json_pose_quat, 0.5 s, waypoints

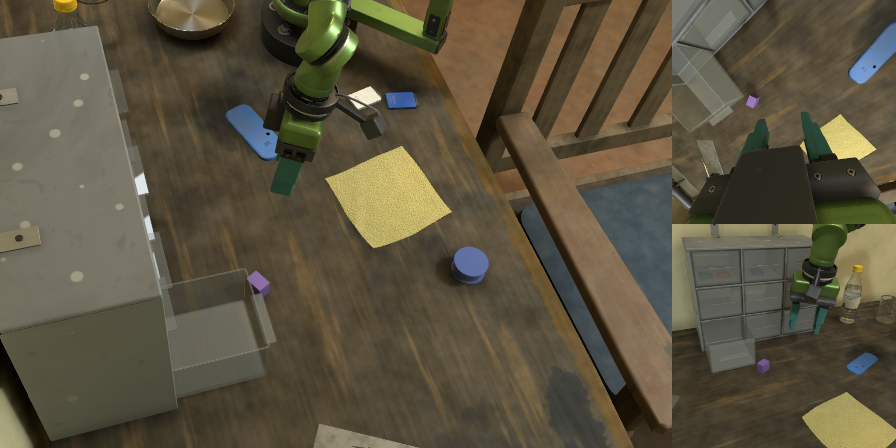R 402 167 158, 16 -11 -98, -93 -36 -11, 48. Camera 1041 468 1061, -54 -18 -82, -45 89 10
{"arm": {"position": [0.402, 0.167, 0.158], "rotation": [0.001, -0.818, 0.568, -0.095], "gripper": 0.048}}

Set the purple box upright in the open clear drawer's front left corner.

{"arm": {"position": [0.443, 0.184, 0.124], "rotation": [-0.015, -0.942, 0.303, -0.145]}}
